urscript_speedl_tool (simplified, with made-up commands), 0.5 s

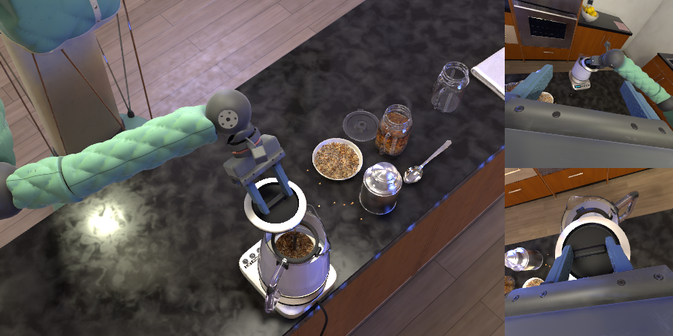R 18 1186 682, 42 77 -48, -75 0 -66, 53. L -3 893 1095, 21 37 -91, -95 -13 -27, 110. Camera 1470, -2 84 54, 100 2 0

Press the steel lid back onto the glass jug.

right: speedl(in_tool([0.053, 0.004, 0.055, 0.00, 0.00, 0.00]), a=5)
right: rq_move(155)
left: speedl(in_tool([0.000, 0.000, 0.000, 0.00, 0.00, 0.00]), a=5)
left: rq_move(0)
